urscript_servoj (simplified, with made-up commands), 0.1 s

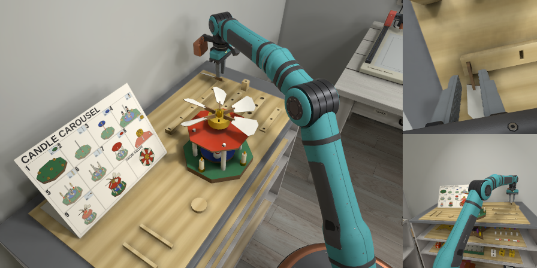R joints 37 36 58 -1 88 -31, 807 -558 70, -4 1 -100, 9 100 0, 24. Base. Camera 323 521 834, 34 -63 -70, -88 -48 0
servoj([0.6372, 0.6267, 1.0167, -0.0180, 1.5277, -0.5470])
rq_move(200)
set_base([0.000, 0.000, 0.0000])

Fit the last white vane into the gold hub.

servoj([0.6369, 0.6280, 1.0235, -0.0180, 1.5202, -0.5465])
set_base([0.000, 0.000, 0.0002])
